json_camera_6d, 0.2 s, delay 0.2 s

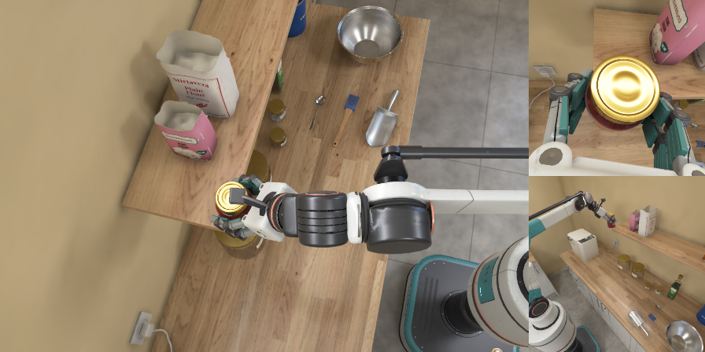R -55 55 858, -55 -2 84, 46 -84 28, 70. Camera 1398, -10 -37 -92
{"arm": {"position": [-0.055, 0.055, 0.858], "rotation": [-0.696, -0.543, -0.470, 0.463, -0.840, 0.284], "gripper": 0.070}}

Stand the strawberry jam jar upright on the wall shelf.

{"arm": {"position": [-0.147, 0.015, 0.883], "rotation": [-0.692, -0.541, -0.479, 0.460, -0.841, 0.285], "gripper": 0.059}}
